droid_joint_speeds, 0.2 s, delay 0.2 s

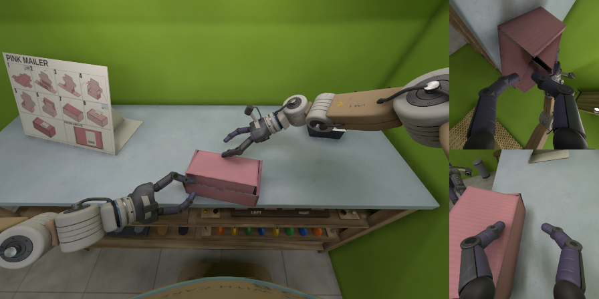R joints 92 12 -140 61 20 42 -163, 486 -6 84, -7 83 -55, 97 -7 -24, 64, tips 0 -42 146, 0 39 147. L joints 50 60 -102 135 17 -26 -96, 330 94 87, 53 -75 -40, 69 11 71, 21, tips 0 21 147, 0 -17 147. Torso joints 487. Base. Head 0 50. Camera 99 2 531, 64 0 -77, 0 -100 0

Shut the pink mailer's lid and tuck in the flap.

[-0.01, 0.01, -0.01, 0.02, 0.01, -0.02, -0.01, 0.48, 0.000, 0.009, 0.002, 0.000, 0.000, 0.000, 0.23, 0.56, 0.07, 0.10, -0.33, 0.40, 0.32, 0.85, 0.000, -0.024, -0.007, 0.000, 0.000, 0.000, 0.000, 0.000, 0.000, 0.00, 0.00, 0.00]
